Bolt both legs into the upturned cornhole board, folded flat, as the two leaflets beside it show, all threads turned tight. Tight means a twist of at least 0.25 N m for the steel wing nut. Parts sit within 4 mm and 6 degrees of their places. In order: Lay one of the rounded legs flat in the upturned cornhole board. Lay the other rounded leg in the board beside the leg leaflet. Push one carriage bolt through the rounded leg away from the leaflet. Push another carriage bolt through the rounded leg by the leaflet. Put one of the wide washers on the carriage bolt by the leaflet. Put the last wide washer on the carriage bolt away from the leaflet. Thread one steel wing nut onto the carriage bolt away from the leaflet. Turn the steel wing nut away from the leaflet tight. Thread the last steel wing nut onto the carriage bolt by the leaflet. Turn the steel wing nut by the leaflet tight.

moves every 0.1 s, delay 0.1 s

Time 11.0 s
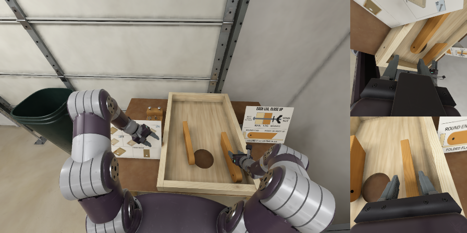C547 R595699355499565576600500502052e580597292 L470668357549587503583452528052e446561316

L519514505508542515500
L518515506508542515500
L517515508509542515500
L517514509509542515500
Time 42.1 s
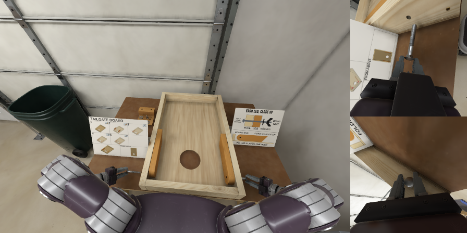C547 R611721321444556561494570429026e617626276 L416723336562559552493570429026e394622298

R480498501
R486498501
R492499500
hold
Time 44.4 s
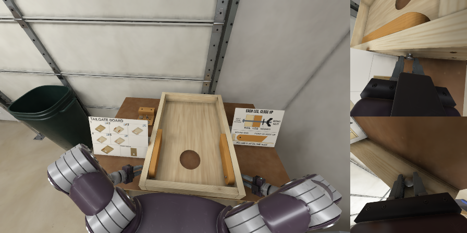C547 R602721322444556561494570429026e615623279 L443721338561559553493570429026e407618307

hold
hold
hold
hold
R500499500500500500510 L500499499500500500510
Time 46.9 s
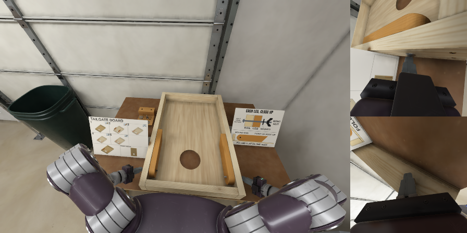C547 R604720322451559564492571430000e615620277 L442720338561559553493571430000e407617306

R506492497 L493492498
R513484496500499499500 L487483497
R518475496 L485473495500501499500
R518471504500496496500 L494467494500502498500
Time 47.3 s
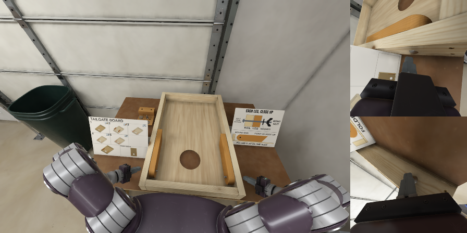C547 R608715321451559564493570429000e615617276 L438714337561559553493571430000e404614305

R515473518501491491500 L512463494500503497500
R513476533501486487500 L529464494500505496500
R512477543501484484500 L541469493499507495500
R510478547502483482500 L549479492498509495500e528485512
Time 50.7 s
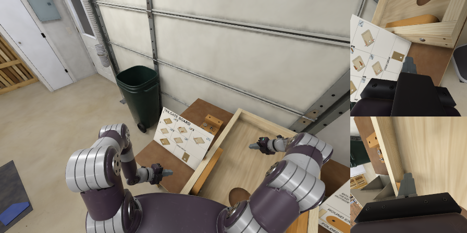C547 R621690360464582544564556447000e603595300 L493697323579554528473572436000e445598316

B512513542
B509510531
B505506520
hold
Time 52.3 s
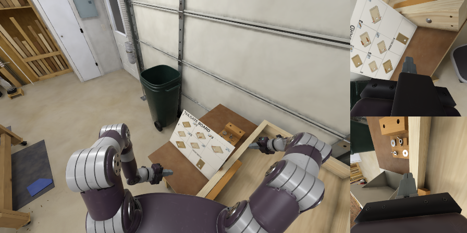C547 R620690363465583544566555449024e601596303 L493697324579554528473572436000e444598317

R484514538509488487522
R482521544509485482500
R481527545509484478500
R482537537505484472500
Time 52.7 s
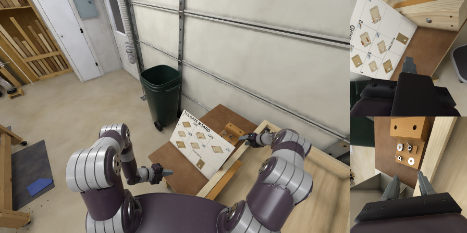C547 R613699380475584548586543471048e594606313 L493697324579554528473572436000e445598317

R485543526501485468500
R490535516500489474500
R494522509500494482500
R497510504500497490500
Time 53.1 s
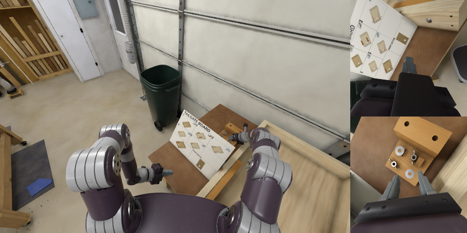C547 R608714390497588547599509489048e585615319 L493697324579554528473572436000e445598316

hold
R500499499
hold
hold
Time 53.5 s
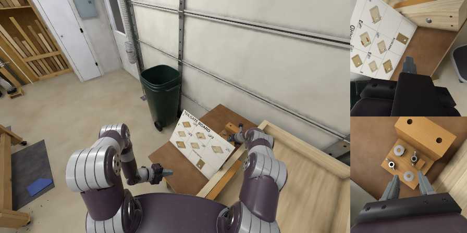C547 R608717391503588547600501492048e583617321 L493697324579554528473572436000e445598317

R499503500
R499508502
R499514504
R498519506
R498518505
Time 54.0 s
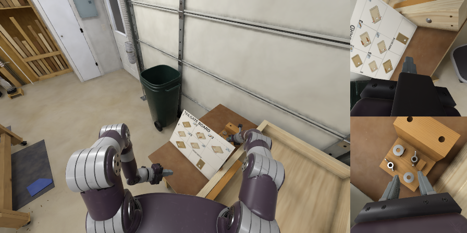C547 R607722393503589546600501492048e582624322 L493697324579554528473572436000e445598317

R499514504
R500509503
R499505501
hold
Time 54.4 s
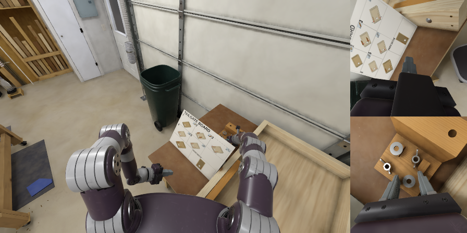C547 R607728395503589546600501492048e582631322 L493697324579554528473572436000e445598317

R499501499
hold
R499501499501500500472
hold
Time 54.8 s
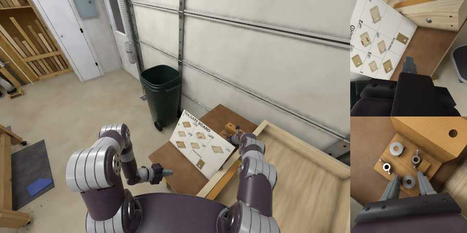C547 R607728395504588547600500492048e582631322 L493697324579554528473572436000e445598317

hold
hold
R500500499
R500497498
R500493498
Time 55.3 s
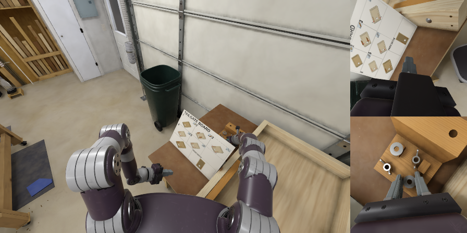C547 R607728395504588547600500492034e582630322 L493697324579554528473572436000e445598317

R499485498
R499477497
R499475496
R499476496
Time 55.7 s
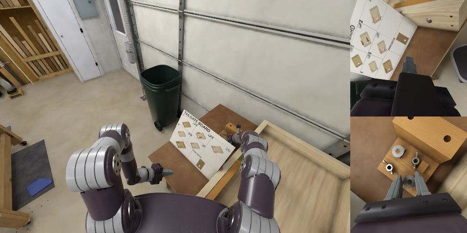C547 R607723395504588548600500492034e582624322 L493697324579554528473572436000e445598316

R499482496
R499489497
R500494499
hold
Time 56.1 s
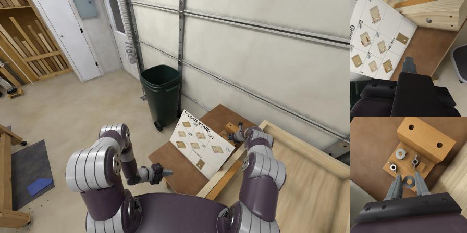C547 R607715394504588547600500492034e582616322 L493697324579554528473572436000e445598317

hold
hold
R499498499
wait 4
R498495493498502503500 L505504496500502500500
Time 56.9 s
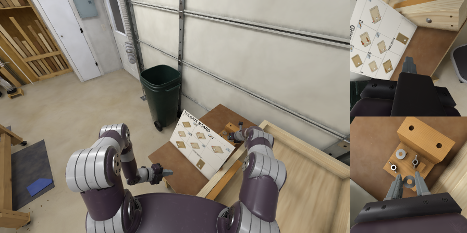C547 R607715394503588547600500492034e582616322 L493697324579554528473572436000e445598317

R495491485496506507500 L513511492500505500500
R490484473493511512500 L523520487500509501500
R486478461489516518500 L532528482499513502500
R484475450485520523500 L538533479500515502500
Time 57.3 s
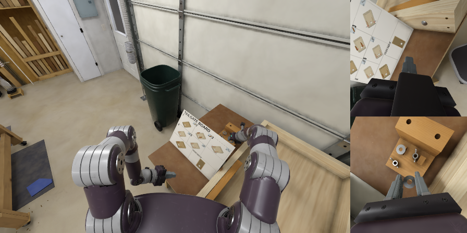C547 R604710385497591541597513479034e584604319 L501704320581555519466571439000e456606319

R483476443483522527500 L540536477501516502500
R483481439481523529500 L538534477501515502500
R484485437480523530500 L535531479501513502500
R485489437480523531500 L525522485501510502500
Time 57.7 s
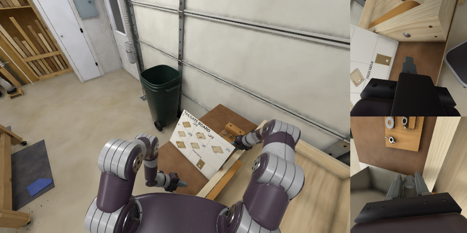C547 R597701361470593524572538442034e591591312 L519720310582557500451571449000e475620316

R484492436480523531500 L514513491501506501500
R482496437482523532500 L506505495
R480499439484523531500
R479503442486523529500 L499499500500500500500
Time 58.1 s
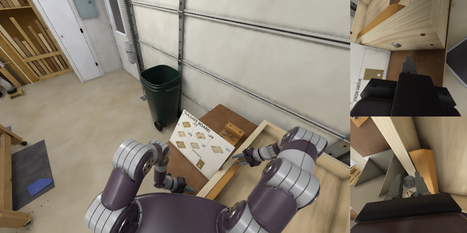C547 R590699334437575517526541413034e604595300 L525725307581558494446571454000e479623314

R478505444488524527500
R475506445488526524500
R473508446487526521500
R470510448486526518500
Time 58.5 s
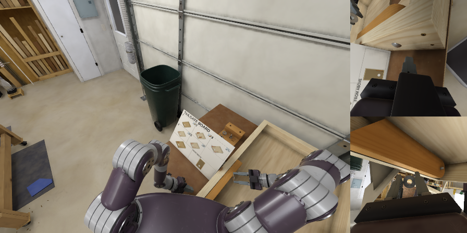C547 R580701309422552534476525406034e615605281 L525725307581558494446571454000e479623315

R468512451483526516500
R466514456480525516500
R464516461478524516500
R467515473479520515500
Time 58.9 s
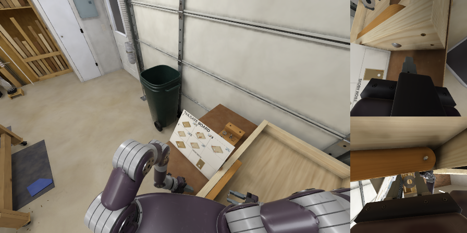C547 R567708290427544553438491422034e619616255 L525725307581558494446571454000e479623315

R473512485482515513500
R484507493489507507500
R494502498496502502500
hold
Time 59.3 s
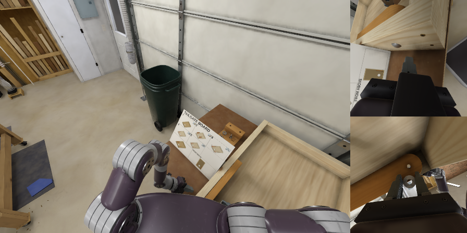C547 R558712284431544557428467439034e618621248 L525725307581558494446571454000e479623315

R499499500
hold
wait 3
R499500500
L498500500
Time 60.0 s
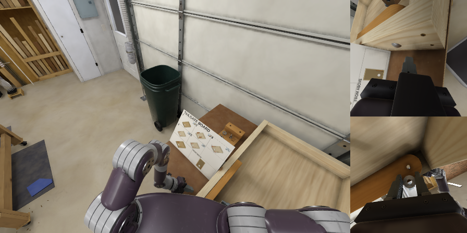C547 R558712284431545557428466440034e618621248 L525725307581558494446571454000e479623315

hold
L499499500
hold
R498500500
R497502500 L501498500
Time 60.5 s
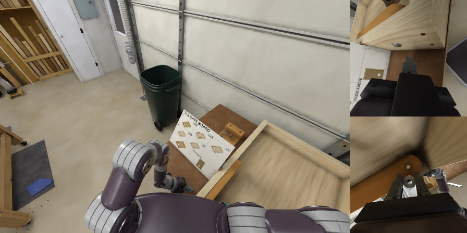C547 R558712284431545557428466440034e618621248 L525725307581558494446571454000e479623315

R497504499 L504497502
R495509499 L508494504
R492514499499500500500 L512492505
R490518499499499499500 L515490505
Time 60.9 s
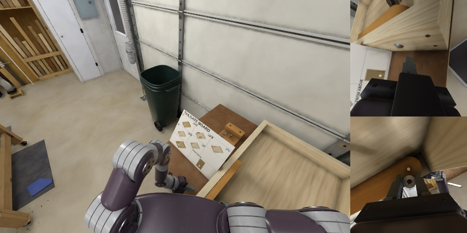C547 R556716284431544557428466439034e617626248 L528723309581558494446571454000e482621315

R489519499 L516489505
R490512501499500499500 L513491502
R492504504 L509495498
R492501506 L505498496
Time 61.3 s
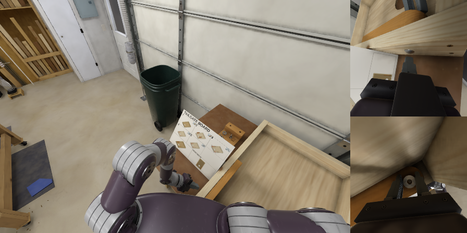C547 R552722284431545556428466439034e615631250 L534720310581558494446570454000e486617313

R493500506 L503499497
R494499505 L501499498
R496499504
R498499502
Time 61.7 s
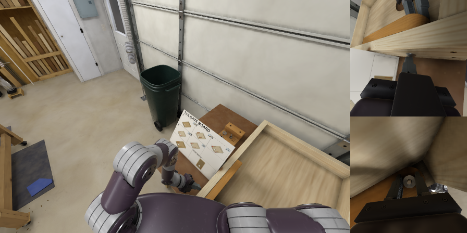C547 R550723286431546556428466439034e615632252 L536719309581558494446571454000e487617312

hold
hold
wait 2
R498499500500500500512 L496496501
L491491505
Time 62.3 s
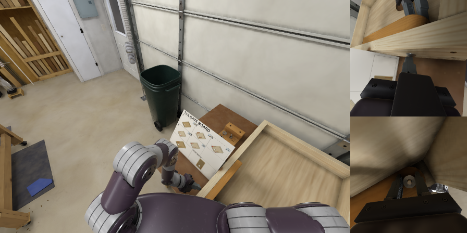C547 R550723287431546556428466439034e615632254 L535719309581558494446571454000e487617312

L485481509
L480473512501501500500
R499499500 L474472514501502502500
R499499499 L469475515502502505500
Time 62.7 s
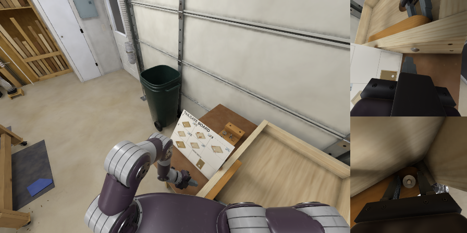C547 R549723287431546556428466439046e615632254 L528710314581559494445571455000e478606317

R502498497 L464478517503502507500
R505496493 L461480518504502509500
R510493488 L460481518505502510500
R513488485 L462482516505502509500
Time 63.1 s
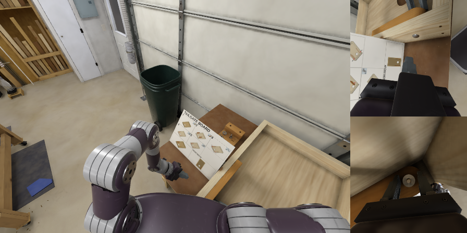C547 R551721285431546556428466439046e616630249 L512700321573568496437566460000e466591318

R511475486 L471487512504501508500
R509464490 L482492508503501505500
R509462497502497499500 L490496504
R511466505504494497500 L496499502500500501500
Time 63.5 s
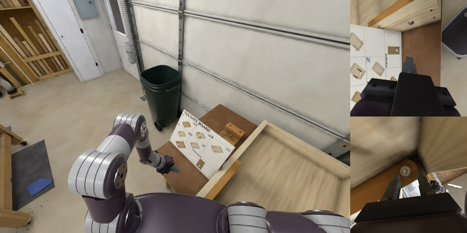C547 R557710280431547556428466439046e618615244 L501695327567574499430562465000e460584318

R517476520507488494500
R523485534511482491500
R526491544514479488500
R527495549516479486500
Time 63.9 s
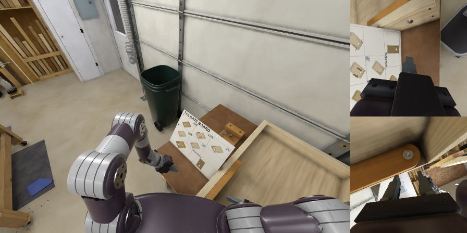C547 R564701288427548548437479425046e619605261 L501695327566575499430562465000e460584318

R525496552516479485500
R524495552516479484500
R523494553517480484500
R521494554517481484500
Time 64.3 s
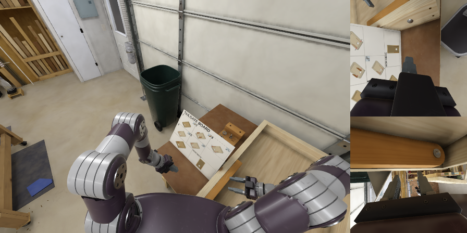C547 R577699313425557532469513406046e610597290 L501695327566575499430562465000e460584317

R519494556518481483500
R516494555518482483500
R514494549516484485500
R512494541514487487500
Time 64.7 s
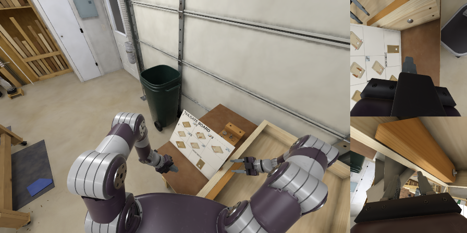C547 R585697337432568527504540409046e602595302 L501695326566575499430562465000e460584317

R508495529511491491500
R504496517506495495500
R501498508503498497500
hold
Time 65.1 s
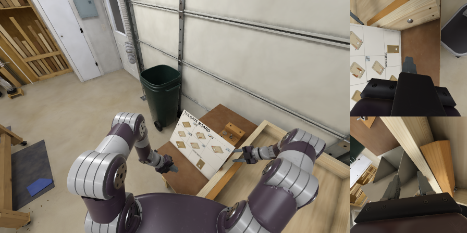C547 R589695348436572527520550416046e600595306 L501695326566575499430562465000e460584317

R499498500
hold
R499499500
hold
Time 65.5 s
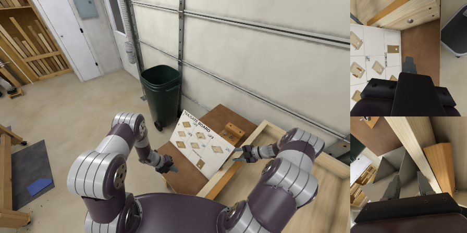C547 R589695348437572528521550416046e600595306 L501695326566575499430562465000e460584317

hold
L499499498
hold
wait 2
B500500498
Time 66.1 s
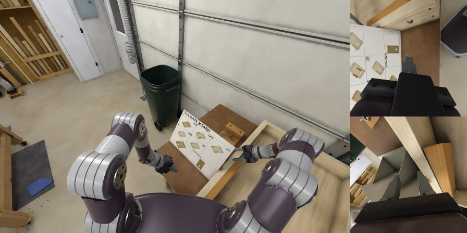C547 R589695348437572528521550416046e600595306 L501695326566575499430562465000e460584317

B500500494
B501499487
B501498480
B501498473
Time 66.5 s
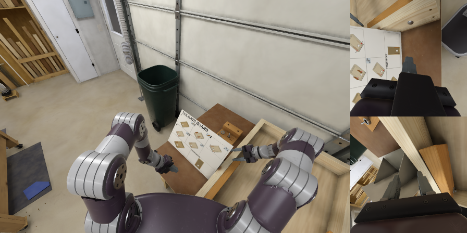C547 R589695348437572528521550416046e600595307 L501695326566575499430562465000e460584317

B501498466
B502497460
B502496454
B502496448
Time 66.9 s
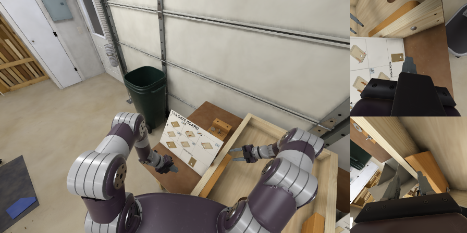C547 R589695348437572528521550416046e600595306 L501695326566575499430562465000e461584317

B502496443
B503496438
B503495434
B503495430
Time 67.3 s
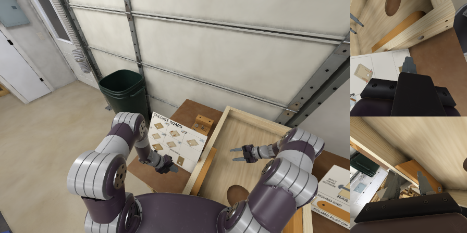C547 R589695348437572528521550416046e600595306 L501695326566575499430562465000e461584317

B503495425
B503494423
B503494421
B503494419
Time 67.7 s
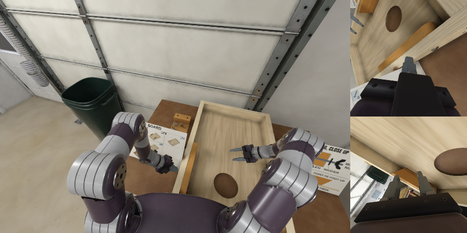C547 R589695348437572528521550416046e600595306 L501695326566575499430562465000e460584317

B503494419
B503494418
B504494418
B504494419
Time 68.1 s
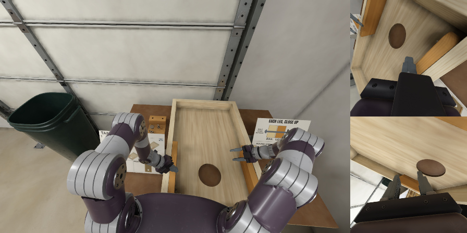C547 R589695348437572528521550416046e600595306 L501695326566575499430562465000e460584317

B503494420
B503494421
B503494425
B503495428
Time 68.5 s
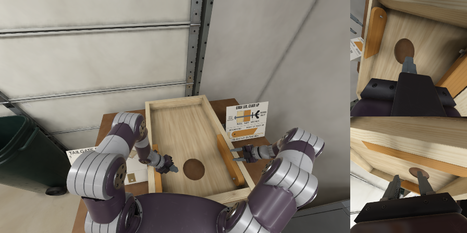C547 R589695348437572528520550416046e600595306 L501695326566575499430562465000e460584317

B503495430
B503495434
B502495440
B502496445
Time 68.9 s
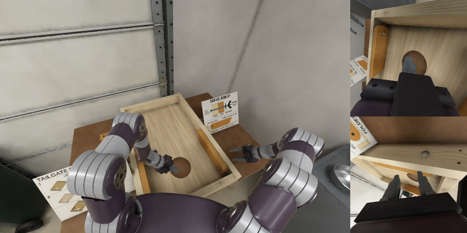C547 R589695348437572528520550416046e598595308 L501695326566575499430562465000e458584316

B502497450
B502497455
B502497461
B501497468
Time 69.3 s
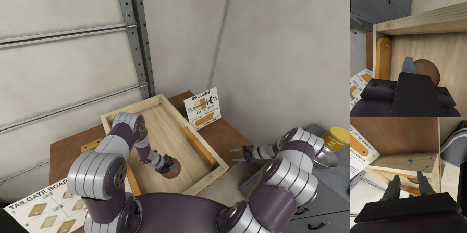C547 R589695348437572528520550416046e600595306 L501695326566575499430562465000e460584317

B501498475
B501499481
B501499488
hold
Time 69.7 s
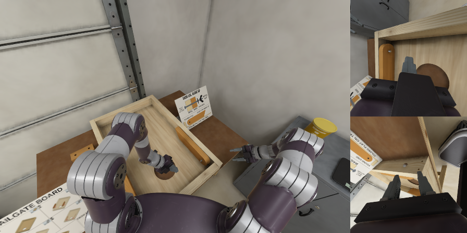C547 R589695348437572528520550416046e600595306 L501695326566575499430562465000e460584317

hold
hold
hold
L491500502501498501510
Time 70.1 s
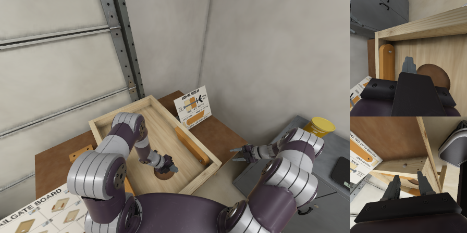C547 R589695348437572528521550416046e600595306 L501695326566575499430562465000e460584317

L480500507501496504535
L465501513502493507500
L451502519503490509513
L443503521504489510500
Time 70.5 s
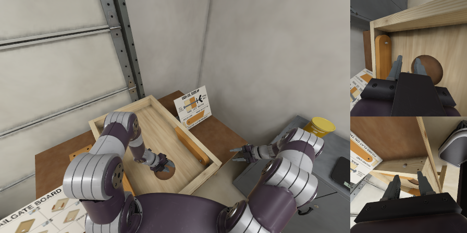C547 R589695348437572528521550416046e600595306 L486696332559581508428556459048e452582316

L439503521504488510500
L437503520503488510500
L437502519503488510500
L437502518503488511500
